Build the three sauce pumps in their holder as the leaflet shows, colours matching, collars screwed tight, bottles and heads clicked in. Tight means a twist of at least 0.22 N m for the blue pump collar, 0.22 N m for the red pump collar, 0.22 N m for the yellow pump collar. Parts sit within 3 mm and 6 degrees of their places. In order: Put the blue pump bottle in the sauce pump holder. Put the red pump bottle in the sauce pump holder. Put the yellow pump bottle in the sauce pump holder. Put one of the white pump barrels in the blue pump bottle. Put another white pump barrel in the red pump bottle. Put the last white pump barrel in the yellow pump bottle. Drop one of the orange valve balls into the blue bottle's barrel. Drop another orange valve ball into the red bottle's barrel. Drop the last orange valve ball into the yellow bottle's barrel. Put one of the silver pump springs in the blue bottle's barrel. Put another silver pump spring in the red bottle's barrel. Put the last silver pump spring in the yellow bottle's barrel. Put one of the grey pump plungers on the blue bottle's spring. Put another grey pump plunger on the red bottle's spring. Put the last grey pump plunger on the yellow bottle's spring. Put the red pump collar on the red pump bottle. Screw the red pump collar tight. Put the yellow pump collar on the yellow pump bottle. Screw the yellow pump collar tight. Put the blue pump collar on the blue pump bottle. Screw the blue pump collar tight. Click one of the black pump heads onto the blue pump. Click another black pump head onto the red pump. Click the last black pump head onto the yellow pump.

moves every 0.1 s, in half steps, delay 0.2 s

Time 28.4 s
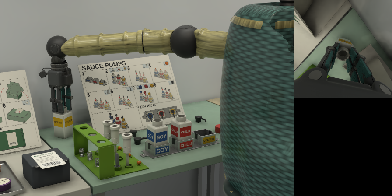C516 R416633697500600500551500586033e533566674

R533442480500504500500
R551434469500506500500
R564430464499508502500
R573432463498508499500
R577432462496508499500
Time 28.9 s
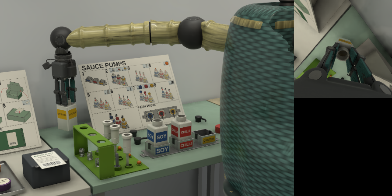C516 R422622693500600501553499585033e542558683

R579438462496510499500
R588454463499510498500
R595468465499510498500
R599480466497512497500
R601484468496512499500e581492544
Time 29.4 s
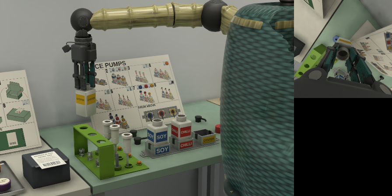C516 R441606683499600501559500581033e563545699

R603488473498512499500
R606488478499512498500
R605486482499512498500
R606486487499512498500
R607486491499512498500
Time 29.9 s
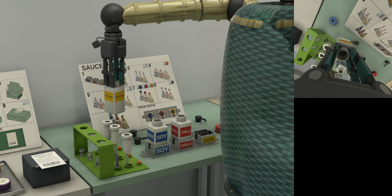C516 R472601674499600501568500573033e586541710

R607488495499512498500
R606488501499512498500e596494519
R607486506499512498500e601498516
R607488510499512498500e604498513
R607490512498512499500e606498507
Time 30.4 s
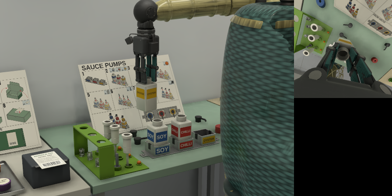C516 R501598672499600501576500565033e612537716

R606494516498512499500e609504504
R603500519499510498500e608506500
R591514522499510498500e597512496
R575530521501508498500e584522497
R561556520501506498500e569534499
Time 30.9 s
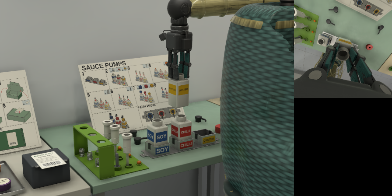C516 R527596675499600500582501557033e642537718

R549576516501506498500e554544501
R540576513
R530564511500504500500
R519548505
R512534503
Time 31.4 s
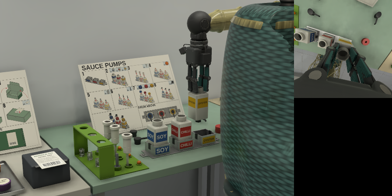C516 R547611680500600500586500551033e660547718

R506518502
R502506501
hold
hold
hold
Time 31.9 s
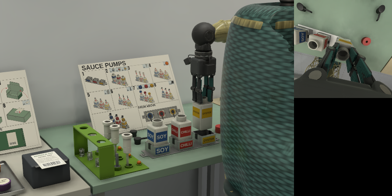C516 R550619681500600500587500550033e663551717

hold
R501504488
R504506478
R505506481
R504506485
R503506490
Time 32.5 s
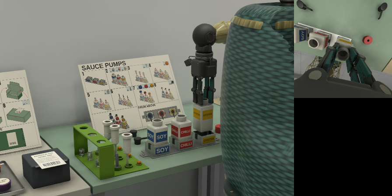C516 R551620678500600500587500550033e663551717

R501504496
R499508498
R499516498e495518503
R500522500e499520502
R500528500
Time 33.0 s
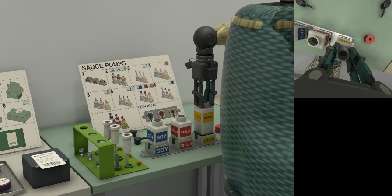C516 R551622677500600500587500550033e663551718

R500528500
R500524500
R500522500
R501518498
R501518498
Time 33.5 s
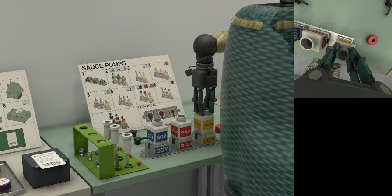C516 R551630677500600500587500550033e662556718

R500518500
R500526500
R500532500
R500532500
hold
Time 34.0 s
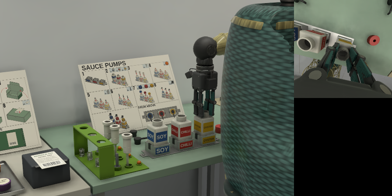C516 R551631677500600500587500550033e662557718

hold
R501522498
R501514498
R501504498
R501496498e500504500
R501494498
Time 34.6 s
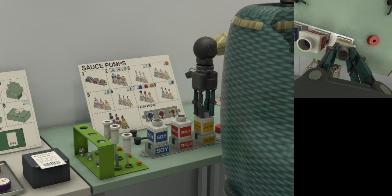C516 R551631677500600500587500550033e662556718

hold
hold
R499494498500498500519
hold
hold
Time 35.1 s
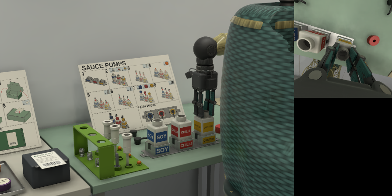C516 R551631677500600500587500550033e662557718

R500500500
R498500499
R491486493
R480472482
R460470466501500498503
